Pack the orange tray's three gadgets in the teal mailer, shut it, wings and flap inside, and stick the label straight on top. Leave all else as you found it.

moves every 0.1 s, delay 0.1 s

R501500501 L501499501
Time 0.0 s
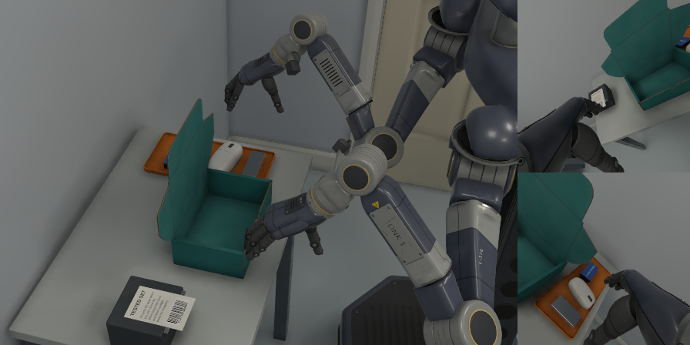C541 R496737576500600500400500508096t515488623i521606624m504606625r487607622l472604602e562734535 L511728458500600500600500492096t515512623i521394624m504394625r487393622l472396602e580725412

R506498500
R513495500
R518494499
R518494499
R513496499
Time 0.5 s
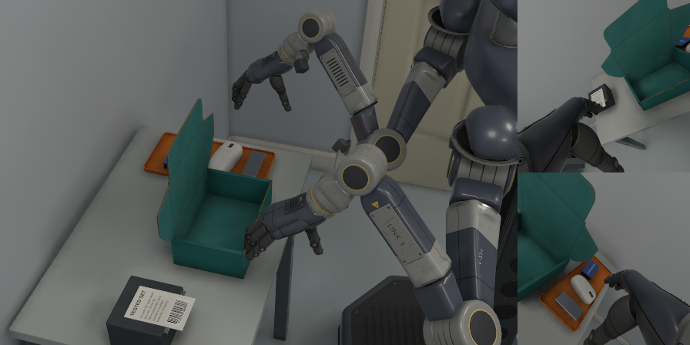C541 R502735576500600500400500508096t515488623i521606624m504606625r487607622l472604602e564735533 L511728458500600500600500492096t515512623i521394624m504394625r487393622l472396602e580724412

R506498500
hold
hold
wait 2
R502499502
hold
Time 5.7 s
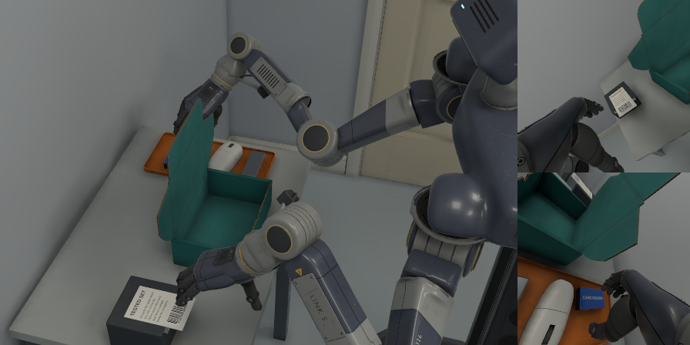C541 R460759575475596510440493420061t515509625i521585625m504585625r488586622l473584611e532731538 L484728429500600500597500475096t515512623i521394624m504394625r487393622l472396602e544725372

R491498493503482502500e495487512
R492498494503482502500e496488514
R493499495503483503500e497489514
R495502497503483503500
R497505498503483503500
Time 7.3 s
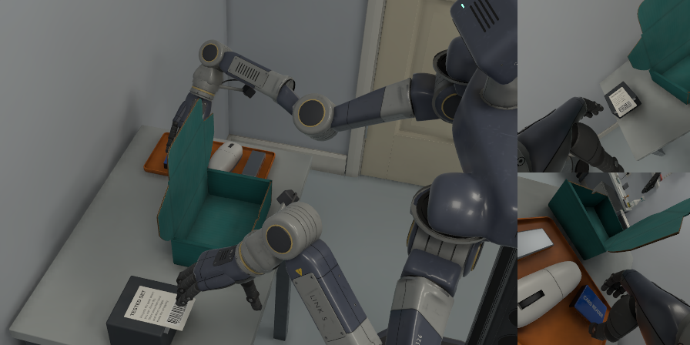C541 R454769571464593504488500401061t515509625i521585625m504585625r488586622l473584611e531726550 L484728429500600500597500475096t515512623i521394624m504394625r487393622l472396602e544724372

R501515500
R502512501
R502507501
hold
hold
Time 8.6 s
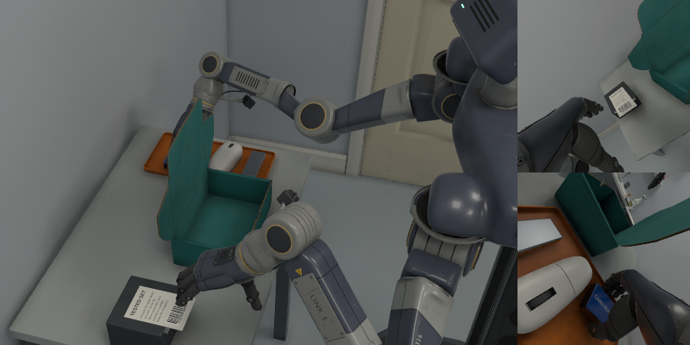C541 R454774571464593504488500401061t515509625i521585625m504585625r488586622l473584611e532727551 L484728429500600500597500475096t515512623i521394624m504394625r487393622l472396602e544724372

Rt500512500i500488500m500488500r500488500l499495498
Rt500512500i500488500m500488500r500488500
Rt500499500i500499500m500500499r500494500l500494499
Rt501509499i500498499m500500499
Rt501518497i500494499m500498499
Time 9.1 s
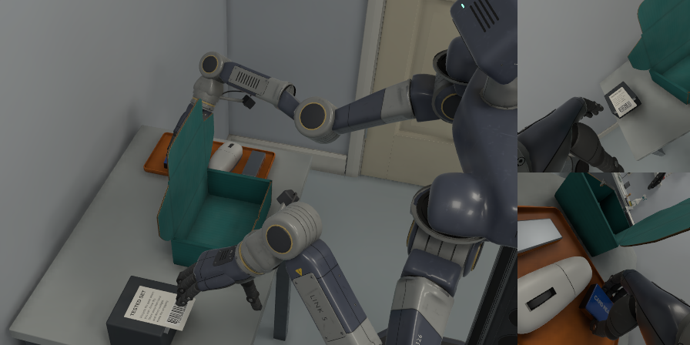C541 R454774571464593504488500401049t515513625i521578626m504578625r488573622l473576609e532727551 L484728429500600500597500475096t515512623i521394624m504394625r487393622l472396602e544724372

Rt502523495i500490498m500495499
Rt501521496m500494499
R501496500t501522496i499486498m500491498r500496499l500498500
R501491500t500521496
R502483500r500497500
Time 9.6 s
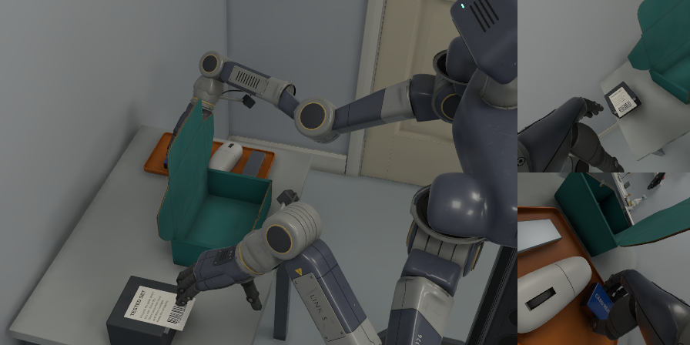C541 R454773571464593504488500401047t516516624i521578625m504578625r487572621l473574609e532727551 L484728429500600500597500475096t515512623i521394624m504394625r487393622l472396602e544725372

R502476500i500486498r500498500
R501473500
R501475500r501497499
R501482500
R502492500
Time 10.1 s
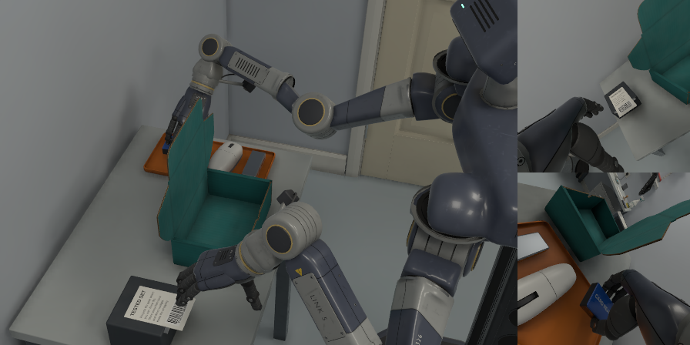C541 R454761571464593504488500401047t516516624i521578625m504577625r488572622l473573609e530723550 L484728429500600500597500475096t515512623i521394624m504394625r487393622l472396602e544724372

hold
hold
R501499500
Rt499522496r500498500
R501499501e502503507
Re506509513
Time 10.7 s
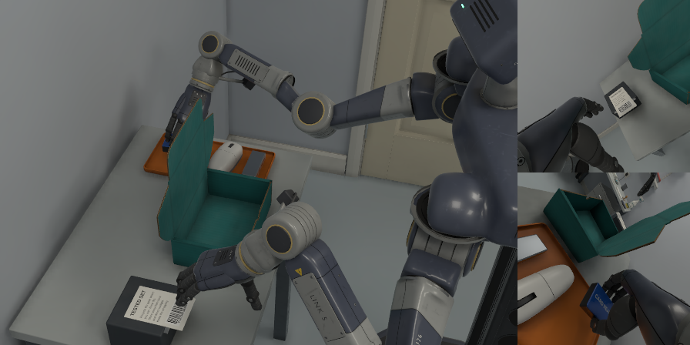C541 R454760571464593504488500401047t515516624i521578625m504577625r488572622l473573609e530724551 L484728429500600500597500475096t515512623i521394624m504394625r487393622l472396602e544725372

Re507510515
Re507508514
Re507507515
Re508507516
Re508505516
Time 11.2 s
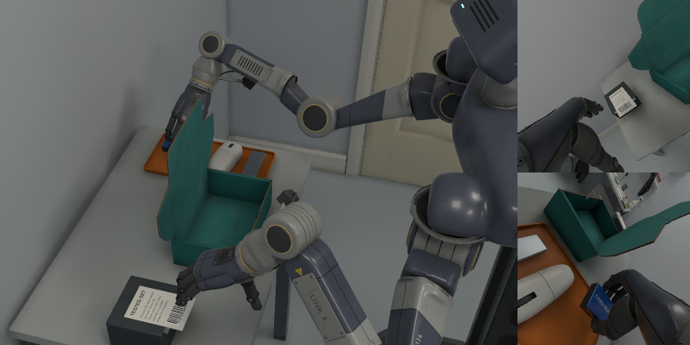C541 R454761571465593504488500401047t515516624i521577625m504577625r488572622l473573609e535729558 L484728429500600500597500475096t515512623i521394624m504394625r487393622l472396602e544725372

Re507503516
Re507502516
Re507501516
Re507499516
Re507498516
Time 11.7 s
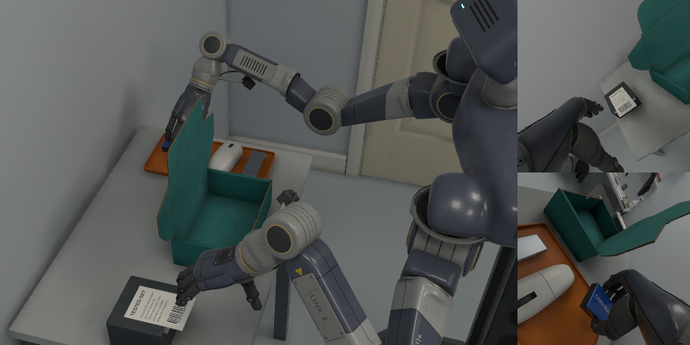C541 R454761571464593504488500401047t515516624i521577625m504577625r488572622l473573609e538731565 L484727429500600500597500475096t515512623i521394624m504394625r487393622l472396602e544725372

Re507497516
Re506496516
Re506495515
Re506493515
Re506491516
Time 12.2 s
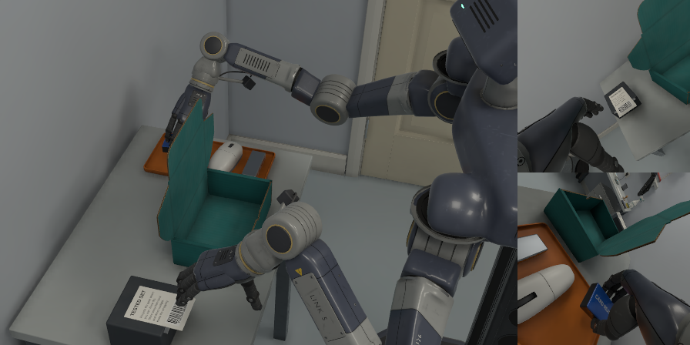C541 R454761571465593504488500401047t515516624i521577625m504577625r488572622l473573609e543729575 L484727429500600500597500475096t515512623i521394624m504394625r487393622l472396602e544724372

Re505491514
R502499502e505490513
R507497509e505493512
R514495518e508499511
R527498524e519510515
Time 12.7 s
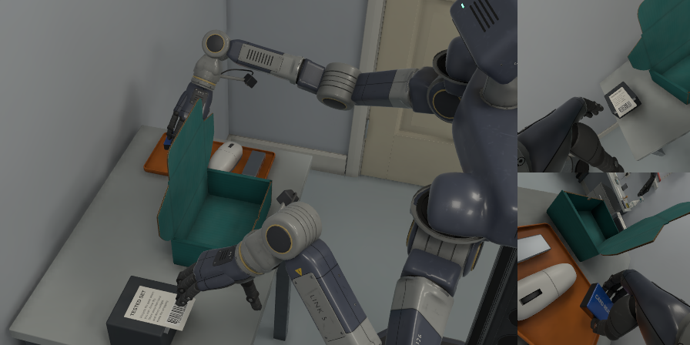C541 R457760575464593504488500401047t515516624i521577625m504577625r488572622l473573609e547726583 L484728429500600500597500475096t515512623i521394624m504394625r487393622l472396602e544725372

R540501524 L501499500
R548499510
R550494493
R545490476500501500500
R537488463500502499500
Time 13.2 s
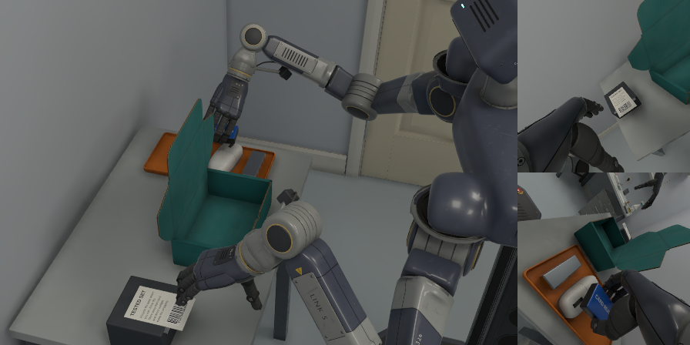C541 R480758577463593504487500401047t515516624i521577625m504577625r488572622l473573609e566741588 L484727429500600500597500475096t515512623i521394624m504394625r487393622l472396602e544725372

R527488454500503499500e515519492
R520489450
R513490448499502499500
R507491446499502499500
R502493445500502500500
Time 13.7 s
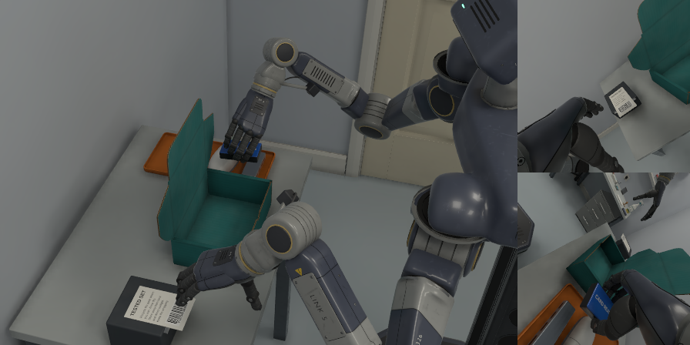C541 R490752551465593506483500401047t515516624i521577625m504577625r488572622l473573609e569750583 L484728429500600500597500475096t515512623i521394624m504394625r487393622l472396602e544725372

R498496446
R494498446499501500500
R491501447
R488504449
R486508452500500501500
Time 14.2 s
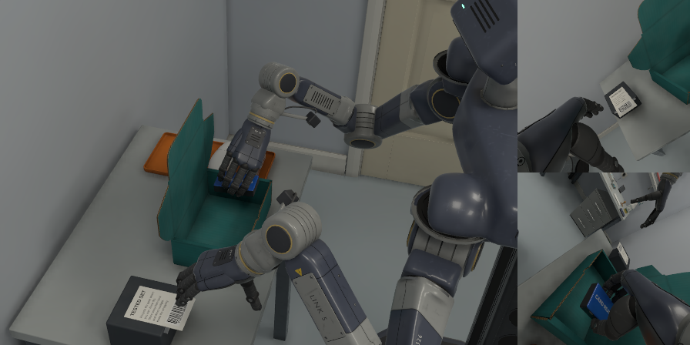C541 R487752521465594506481500402047t515516624i521577625m504577625r488572622l473573609e559750574 L484728429500600500597500475096t515512623i521394624m504394625r487393622l472396602e544725372

R486512459
R487515467
R491519478
R495522488
R498524495
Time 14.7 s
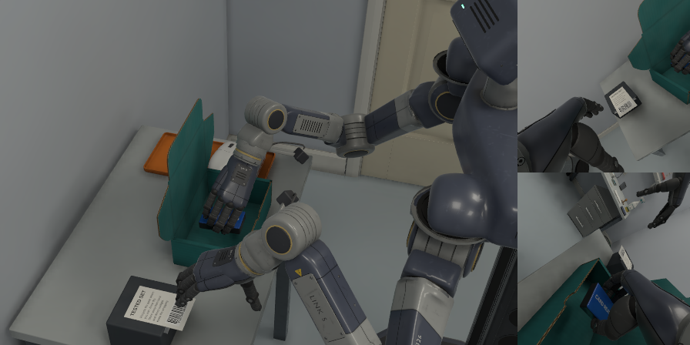C541 R481761506465593507481500402047t515516624i521577625m504577625r488572622l473573609e554750567 L484728429500600500597500475096t515512623i521394624m504394625r487393622l472396602e544725372

R500525499
R501522501
R501517502
R501512501
R502510500
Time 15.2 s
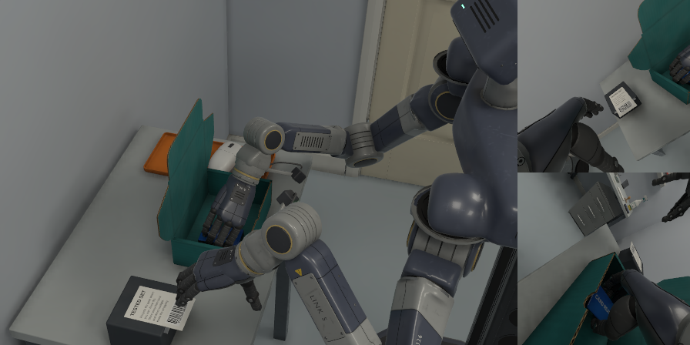C541 R481773505465593506481500402047t515516624i521577625m504577625r488572622l473573609e560756564 L484728429500600500597500475096t515512623i521394624m504394625r487393622l472396602e544725372

R501505500
R501501501
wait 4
R501500501
hold
hold
R501501501t500512498i500494499m501496499r500498500
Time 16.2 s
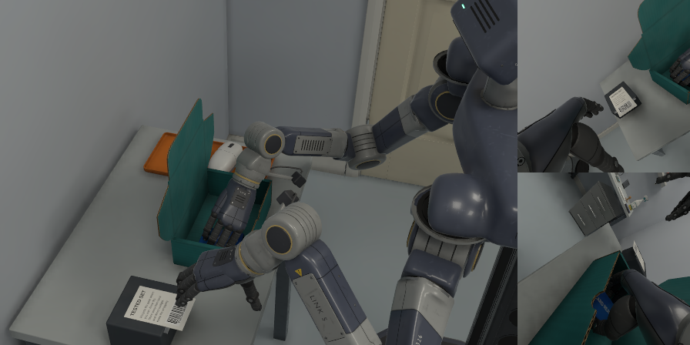C541 R481774505464593506481499402047t515516624i521577625m504577625r487572622l473573609e561757564 L484728429500600500597500475096t515512623i521394624m504394625r487393622l472396602e544725372

Rt501500500i500499500m500499500r500499500
Rt500499500i500502500m500502500r500502500l500502500
Rt500498500i500503500m500503500r500504500l500503500
Rt500497500i500504500m500504500r500505500l500505500
R501499501t500492500i500507500m500507500r500512501l500512500
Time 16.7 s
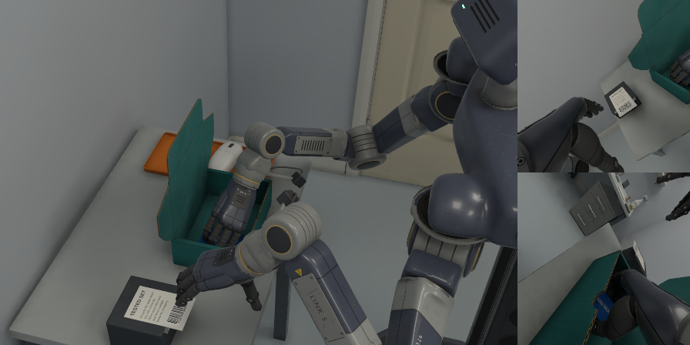C541 R481775505464593506481499402053t515513624i521581625m504580626r487575621l473576609e561757564 L484728429500600500597500475096t515512623i521394624m504394625r487393622l472396602e544725372

R501494500t500486500i500514500m500514500r500521500l500517499
R501488500t500486500i500514500m500514500l500515498
R501480500r500512499
R501474501500501500500l500505498
R501471501499504500500
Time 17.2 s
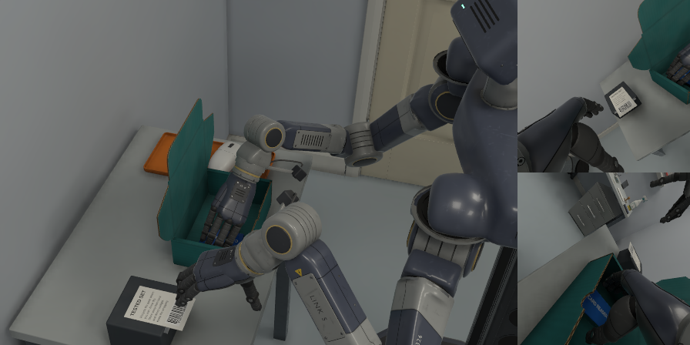C541 R481767505465593507480500402085t515496625i521596626m504596626r487597621l472595607e558754565 L484728429500600500597500475096t515512623i521394624m504394625r487393622l472396602e544725372

R500473502499507499500
R501478504498512498500
R502482507497516498500
R504485511496518499500
R505488514497518499500
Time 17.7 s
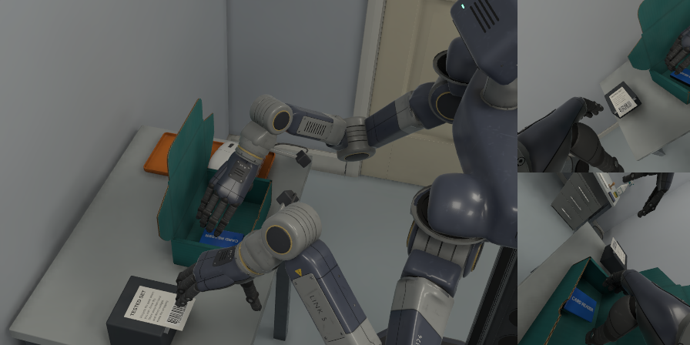C541 R481756508469595510458496409085t515496625i521597626m504596626r487597621l472598606e555752565 L484728429500600500597500475096t515512623i521394624m504394625r487393622l472396602e544725372

R508491517497518498500
R509492520497518498500
R510493522497518498500e509504506
R512495524497517498500
R513497525497517498500
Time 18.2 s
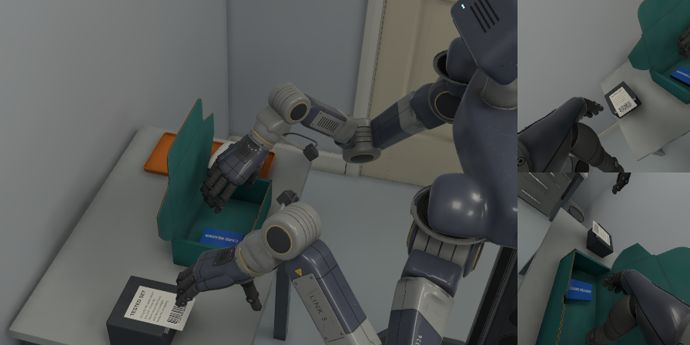C541 R486752519477596514430493429085t515496625i521597626m504596626r487597621l472598606e560755567 L484728429500600500597500475096t515512623i521394624m504394625r487393622l472396602e544725372

R512497527497518498500
R512498528497518498500
R512499529497517498500
R512500531497517498500
R511501531497518498500
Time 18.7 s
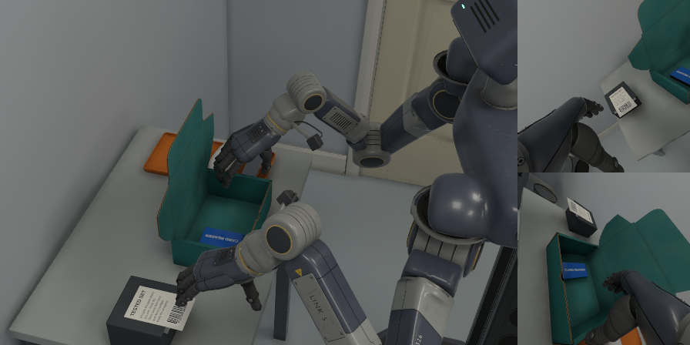C541 R492751535485598514410493456085t515496625i521597626m504596626r487597621l472598606e567759568 L484728429500600500597500475096t515512623i521394624m504394625r487393622l472396602e544725372

R510502531497518498500
R508502532497518498500
R506502532497518498500
R504503532497517498500
R501504532497517498500
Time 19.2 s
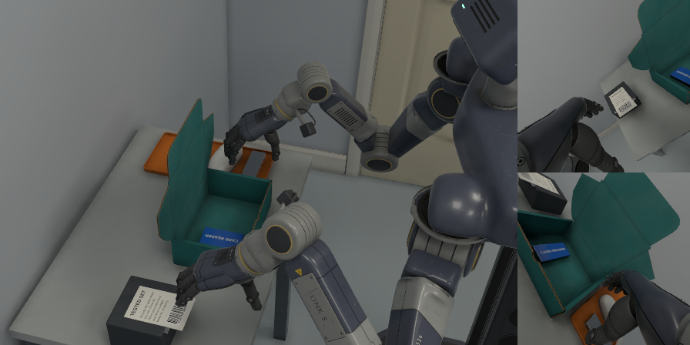C541 R495753552493599511401494489085t515496625i521597626m504596626r487597621l472598606e572761568 L484728429500600500597500475096t515512623i521394624m504394625r487393622l472396602e544725372

R498505531497518498500
R493505530497518498500e498495506
R489505529497518498500e494493508
R484506527497517498500
R479508523498516499500
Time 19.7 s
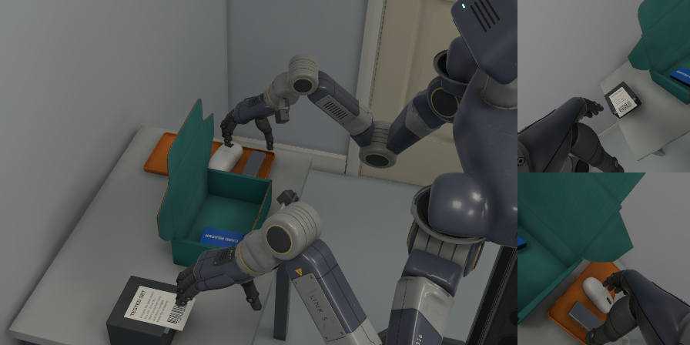C541 R490756568501600506403499523085t515496625i521597626m504596626r487597621l472598606e570759571 L484728429500600500597500475096t515512623i521394624m504394625r487393622l472396602e544725372

R475509518499512499500
R474510514499507500500
R479512509
R487512504
R494508501
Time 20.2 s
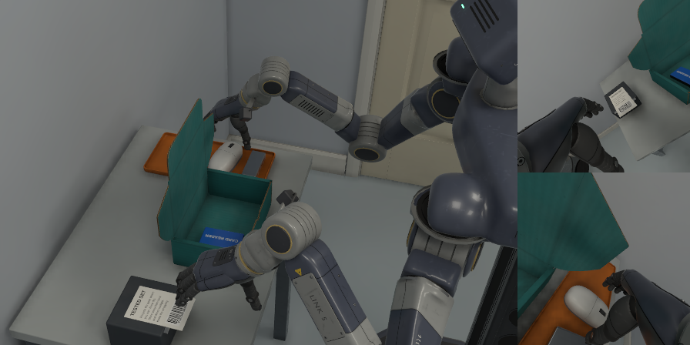C541 R478762574502600504406501535085t515496625i521597626m504596626r487597621l472598606e565756571 L484728429500600500597500475096t515512623i521394624m504394625r487393622l472396602e544725372

hold
R501500500500500500500
hold
R501501500t500503500i500496500m500496500r500495500l500497501
R502506500500499500500t500511500i500489500m500489500r500487500l500490503
R502511499t500511500i500489500m500488500r500487500
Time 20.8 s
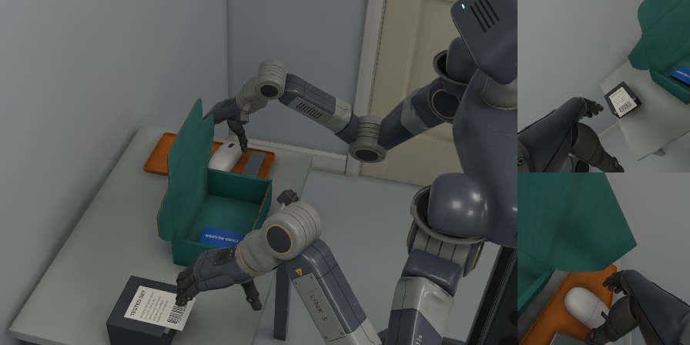C541 R478764574502600504406501535081t515498625i521594626m504594626r487595621l472595607e566756570 L484728429500600500597500475096t515512623i521394624m504394625r487393622l472396602e544725372

R502515500500499500500t500510500i500489500m500488500r500487500l500490502
R501516501t500510500i500489500m500488500r500488500l500487501
R501514501t500510500i500489500m500495500r500495500l500494500
R501512500t500510500i500495500m500494500r500495500l500496500
R501511500t500501500m500499500r500495500l500495500
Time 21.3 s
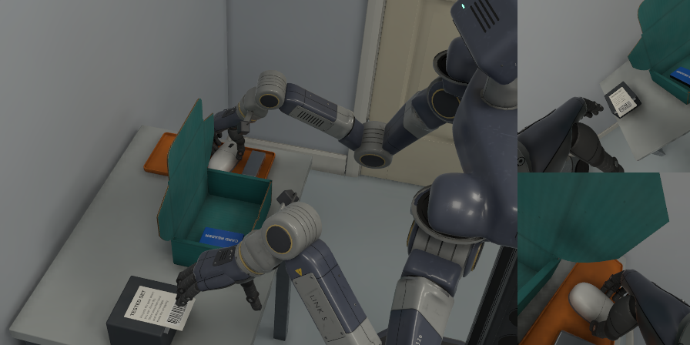C541 R478771574502600504406501533049t515513625i521577626m504577626r487577621l472579609e569759568 L484728429500600500597500475096t515512623i521394624m504394625r487393622l472396602e544725372

R501511500t501509499i500494499m500497499
Rt502518497i500489498m500495498
Rt502522496i500488498
R502500500t502524496i499487498m500493499l500498500
R502493500
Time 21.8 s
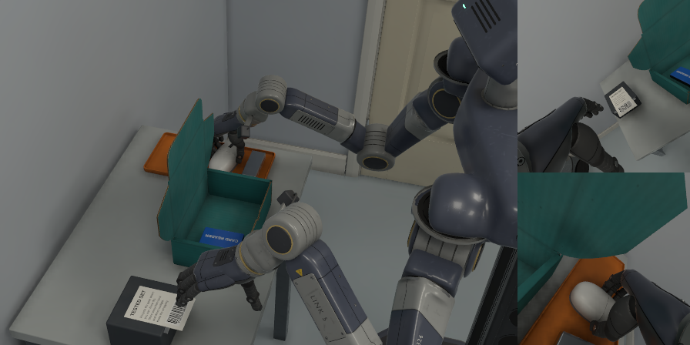C541 R478773574502600504406500533049t515513624i521578625m504576625r487573621l472574609e569760568 L484728429500600500597500475096t515512623i521394624m504394625r487393622l472396602e544725372

R502483500r500498500
R501474500t501522496i500486498
R501472499e488488510
R501476500
R501487501r500497499
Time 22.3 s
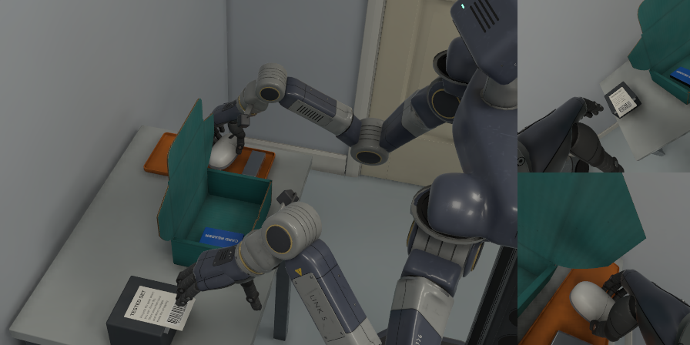C541 R478763574502600504406501533049t515513624i521578625m504576625r487573622l472572609e565755571 L484728429500600500597500475096t515512623i521394624m504394625r487393622l472396602e544725372

hold
R501499500
hold
hold
hold
R509492497
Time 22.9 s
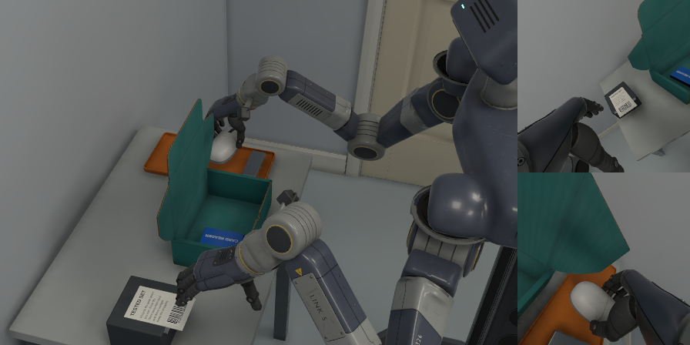C541 R478761574503600504406501533049t515513624i521578625m504576625r487573621l472572609e564755572 L484728429500600500597500475096t515512623i521394624m504394625r487393622l472396602e544725372

R518484492
R526478482t500523497r501498500
R531477471500499500500
R527482460500494499500
R519488454500488499500
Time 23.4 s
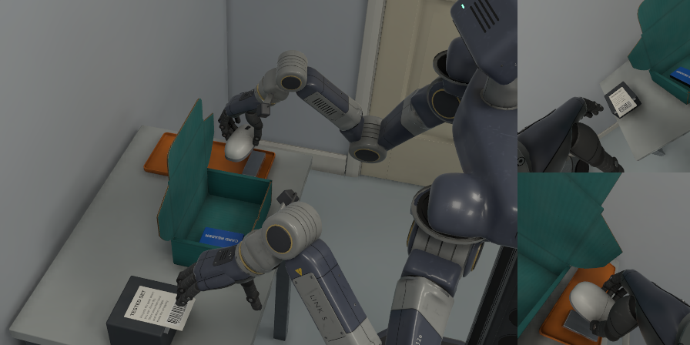C541 R491751562502600504405501530049t515513625i521577625m504576625r488573622l472572609e565756570 L484727429500600500597500475096t515512623i521394624m504394625r487393622l472396602e544725372

R510494453500484499500
R502498455500482499500e493498495
R497502458500481500500e493497496
R493504462499481500500
R491505465499481500500
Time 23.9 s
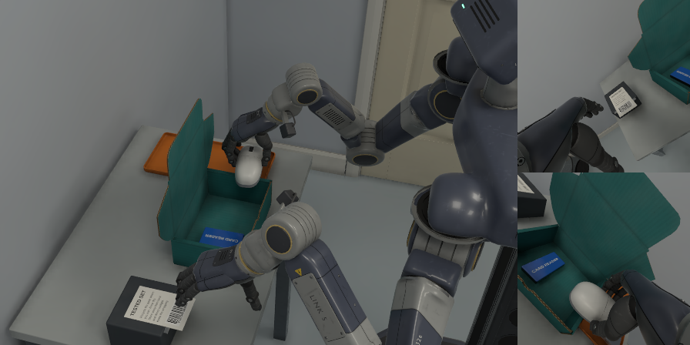C541 R492750540501600506400501501049t515513625i521577625m504576625r488573622l472572609e562756567 L484728429500600500597500475096t515512623i521394624m504394625r487393622l472396602e544725372

R490506469499482500500
R489507473499482500500
R489507476500481500500
R489507482500481501500
R490507487499482501500
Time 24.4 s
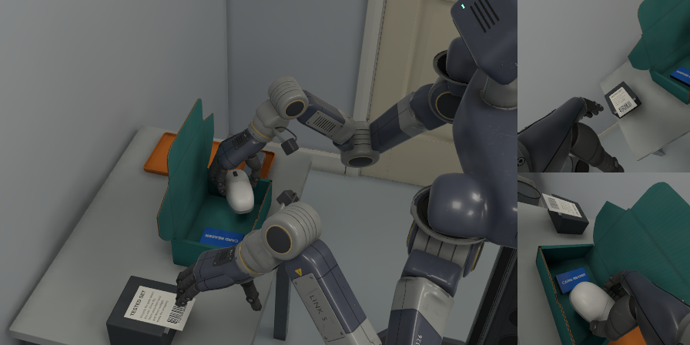C541 R486755524500600506407502463049t515513625i521577625m504576625r488573622l472572609e557754564 L484728429500600500597500475096t515512623i521394624m504394625r487393622l472396602e544725372

R493507495499482501500
R497508501499483501500
R501513509500489500500
R505518513500495500500
R505522509
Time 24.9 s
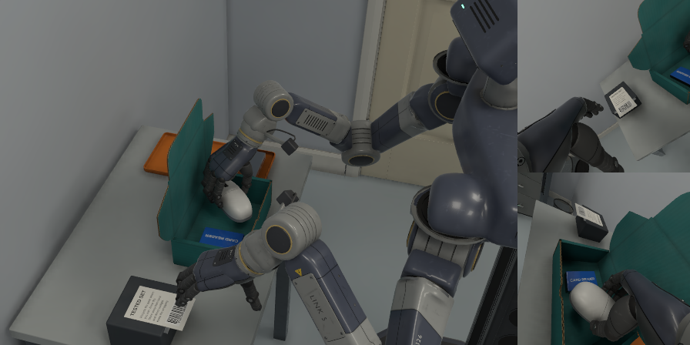C541 R484760524498600505419502442049t515513625i521577625m504576625r488573622l472572609e559755565 L484728429500600500597500475096t515512623i521394624m504394625r487393622l472396602e544725372

R503524503
R501521501
R501516501
R501512501
R501510500
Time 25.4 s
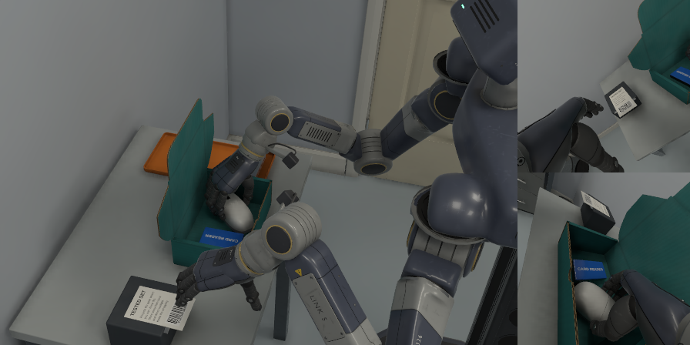C541 R484772526498600505419501441049t515513625i521577625m504576625r488573622l472572609e567760563 L484728429500600500597500475096t515512623i521394624m504394625r487393622l472396602e544725372

R501505500
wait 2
R501502500t500517497i500490498m501495499r500498499
R501503500t500506500i500497500m500498500r500499500
Rt500499500i500501500m500501500r500501500l500501500
Rt500498500i500503500m500503500r500503500l500503500
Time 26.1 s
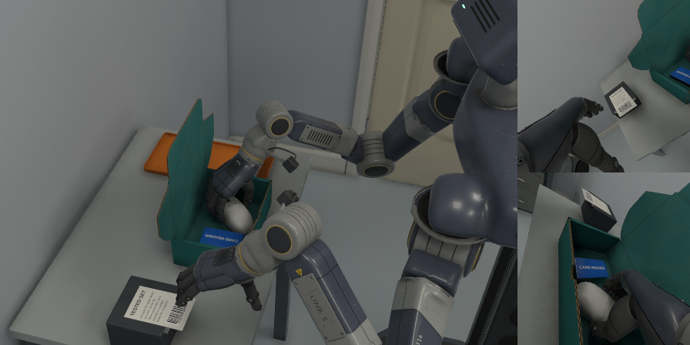C541 R484773526497600505419501442051t515511625i521578625m504576625r488573622l472572609e567761563 L484728429500600500597500475096t515512623i521394624m504394625r487393622l472396602e544725372

R502502501t500498500i500504500m500504500r500504500l500504500
R502500501t500497500i500504500m500504500r500505500l500505500
R501494500t500493500i500508500m500509500r500513500l501513500
R501488500t500496500i500506500l501511500
R501481500
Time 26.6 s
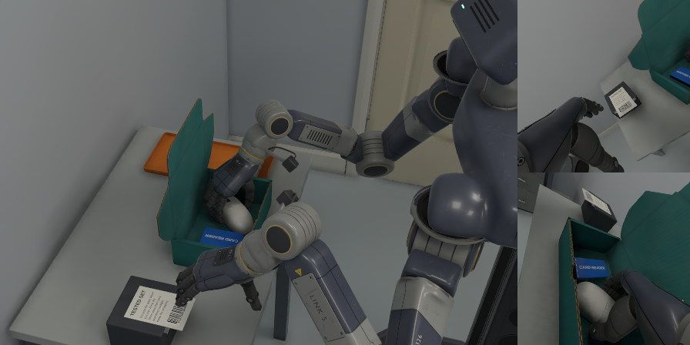C541 R484772526498600505419501442067t515505625i521587625m504586625r488586622l472586610e566760563 L484728429500600500597500475096t515512623i521394624m504394625r487393622l472396602e544725372

R501475501500501500500t500501500l500503500e487489508
R501473501500503500500l500503499e486488508
R501474501500507500500
R502480502500512500500
R503486504500516500500l499503499
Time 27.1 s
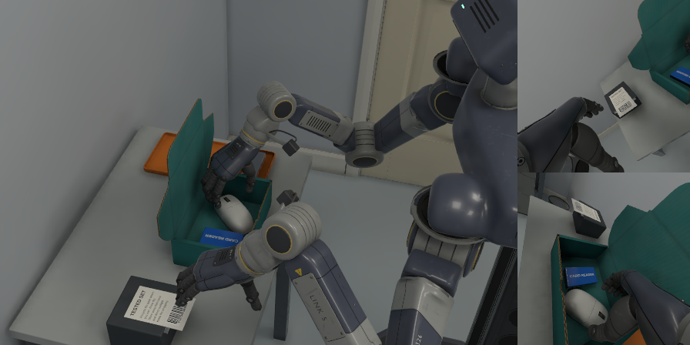C541 R484759526498600505413501451067t515505625i521587625m504588625r488588621l474587610e560756565 L484728429500600500597500475096t515512623i521394624m504394625r487393622l472396602e544725372

R505490506500517499500
R505491507500517499500
R506491510500518500500
R507491513500518500500
R508492517500518500500
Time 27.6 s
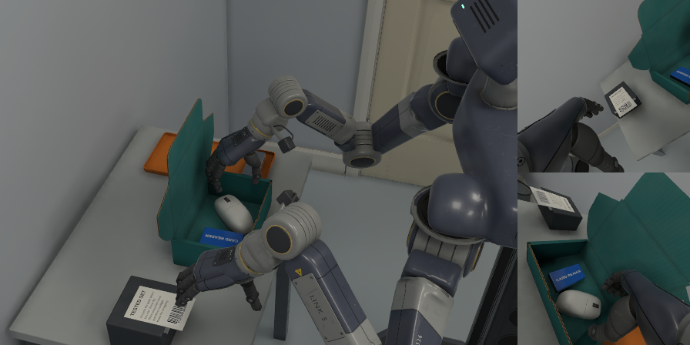C541 R487754531501600505402502482067t515506625i521587625m504588625r488588621l473587610e559755564 L484728429500600500597500475096t515512623i521394624m504394625r487393622l472396602e544725372

R508492520501518499500
R509494525501517499500
R510496530500516500500
R512500537500516500500
R512504542500514499500e516505510
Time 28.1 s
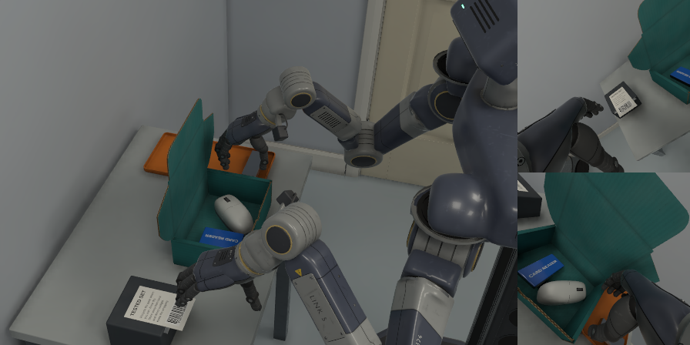C541 R491752546503600504401502514067t515506625i521587625m504588625r488588621l473587610e562756566 L484728429500600500597500475096t515512623i521394624m504394625r487393622l472396602e544725372

R511510544500508499500e521506510
R510514543e524509507
R508516537
R506516530
R504516521
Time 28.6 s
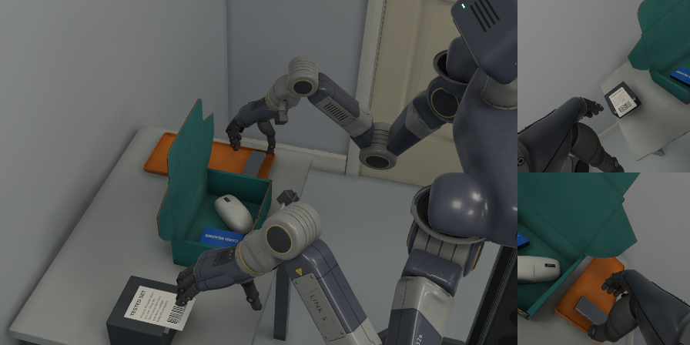C541 R495759567504600504402503521067t515506625i521587625m504588625r488588621l473587610e573761569 L484728429500600500597500475096t515512623i521394624m504394625r487393622l472396602e544725372

R503514514
R502508507
R501502502
hold
hold
hold
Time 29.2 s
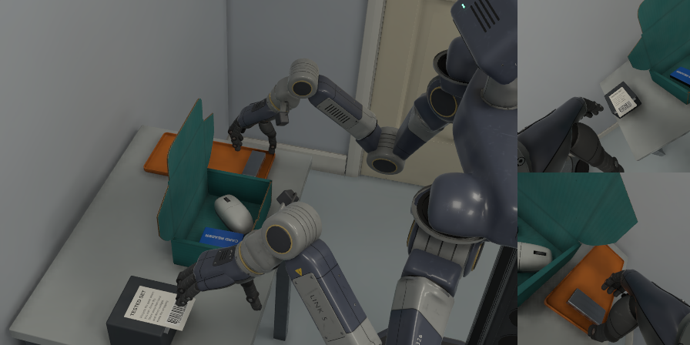C541 R496763570504600504402503521067t515506625i521587625m504588625r488588621l473587610e577762568 L484728429500600500597500475096t515512623i521394624m504394625r487393622l472396602e544725372

hold
R501499499
hold
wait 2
R501504501t500507500i500492500m500492500r500491500l500495499
R501509501501500501500t500511500i500489500m500489500r500489500l499492499
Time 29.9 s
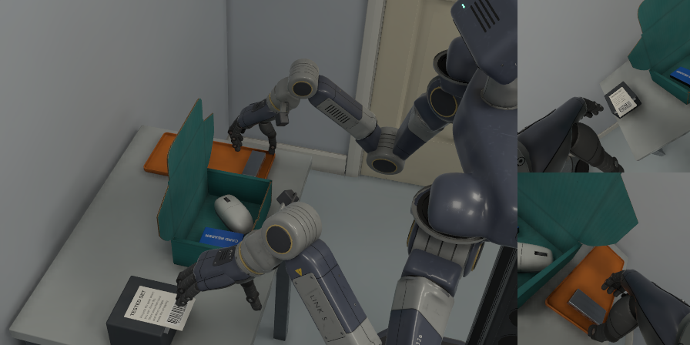C541 R496763570504600504402503521067t515506625i521587625m504588625r488588621l473587610e576762568 L484728429500600500597500475096t515512623i521394624m504394625r487393622l472396602e544725372

R502513501i500495500m500495500r500495500
R502513500t500503500i500496500m500496500r500496500
R501513500t500499500i500499500m500499500r500498500
R501513500t500504499i500495499m500497499
R501510501t500502500i500499500m500499500
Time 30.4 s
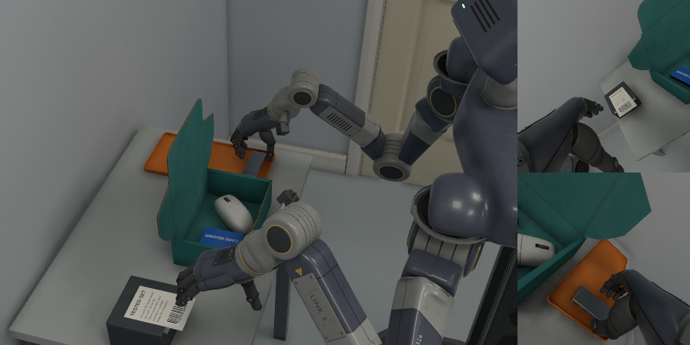C541 R496770570503600505402502521048t515514625i521578625m504578625r488578622l472579609e581766564 L484728429500600500597500475096t515512623i521394624m504394625r487393622l472396602e544725372

R501508501t500506499i500497500m500498500
R500507500t500499500i500501500m500500501
R501506500t500499500i500501500
R501503500m500501500
R501501500
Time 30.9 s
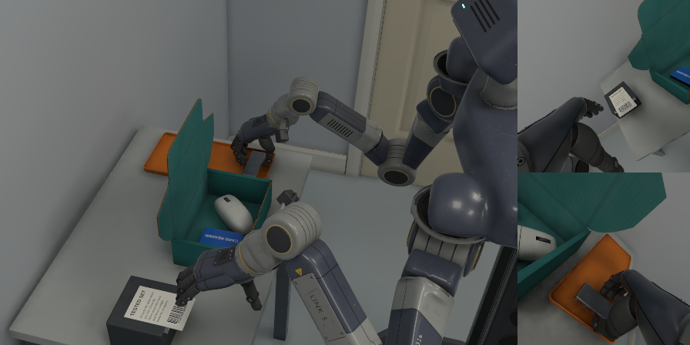C541 R496774570503600505402502521044t515517624i521576625m504577626r488578622l472579609e583767562 L484728429500600500597500475096t515512623i521394624m504394625r487393622l472396602e544725372

hold
hold
Rt500504500i500496500m500495500r500496500l500494500
Rt500512500i500488500m500488500r500488500l500486500
Ri500488500m500488500r500488500
Rt501500500i500500499m500500499r500495500l501497500
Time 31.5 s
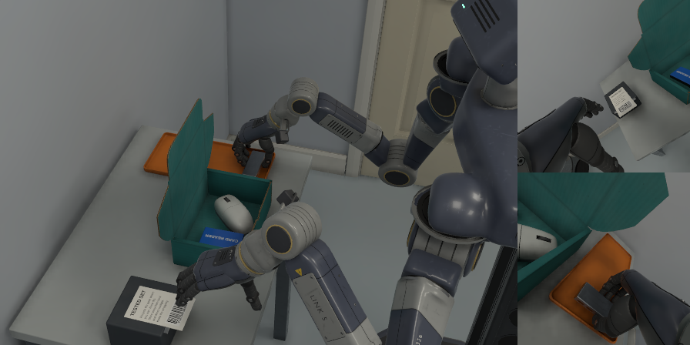C541 R496775570503600505402502521032t515522625i521570626m504569626r488568622l472567609e583767562 L484728429500600500597500475096t515512623i521394624m504394625r487393622l472396602e544725372

Rt501508498i500499499m500502499
Rt501518495i499495498m500500498
R501499500t501521494i499490498m500496499r500497499
R501494500t501518495
R501487501t501519495i500486497m500493499l500498500
